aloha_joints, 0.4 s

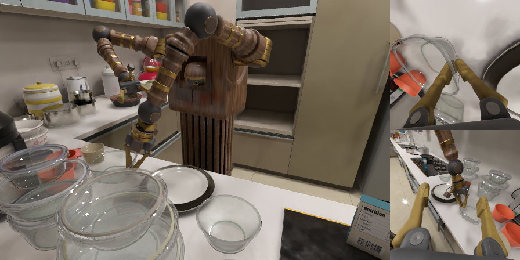R joints 126 58 17 143 104 -36 -21, 366 -112 243, 50 85 -15, 85 -52 -13, 100. L joints 112 -9 20 88 1 -8 44, 510 0 39, 19 -33 -92, -47 80 -38, 3. Torso joints 431. Camera 900 533 421, -76 -53 -38, -56 83 -2
[1.963, -0.162, 0.356, 1.531, 0.013, -0.143, 0.759, 0.03, 2.207, 1.004, 0.295, 2.489, 1.821, -0.633, -0.373, 1.00, 0.431]

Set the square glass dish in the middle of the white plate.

[1.980, -0.160, 0.359, 1.543, 0.015, -0.147, 0.761, 0.00, 2.207, 1.004, 0.294, 2.490, 1.822, -0.633, -0.374, 1.00, 0.431]
